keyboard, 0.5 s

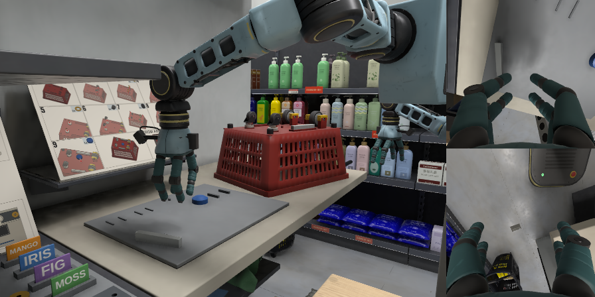R 640 256 1256, 0 100 0, -85 0 -52, 112, tips 19 -66 131, 19 66 131, -19 66 131, -19 -66 131. L -96 202 658, 1 100 1, 30 -1 95, 28, tips 18 22 131, 19 -22 131, -19 -22 131, -19 22 131. Base. Camera 303, 0 17 99, 100 0 0

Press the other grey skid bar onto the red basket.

L> a21 f22 s29 e2
